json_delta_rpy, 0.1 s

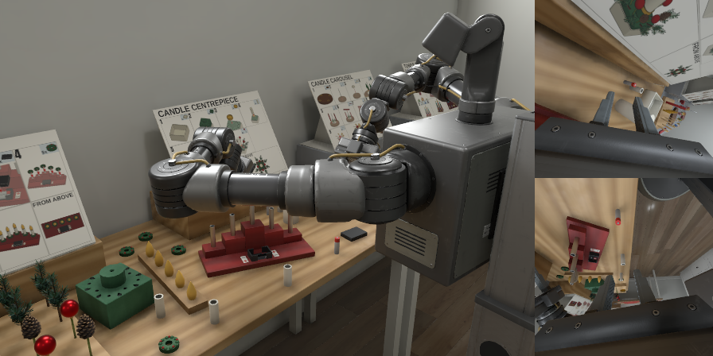R 358 37 982, -11 63 -77, -95 -28 -9, 34. L 625 165 912, 40 -56 -73, 21 -72 67, 34. Base. Camera -416 854 1432, 75 -55 -36, -60 -80 -2

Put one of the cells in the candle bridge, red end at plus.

{"right": {"position": {"x": 1.8, "y": 0.2, "z": -23.0}, "rotation": {"roll": 1.1, "pitch": 1.9, "yaw": -1.8}}, "left": {"position": {"x": 7.2, "y": -16.5, "z": -5.0}, "rotation": {"roll": 5.3, "pitch": -6.4, "yaw": -9.0}}}
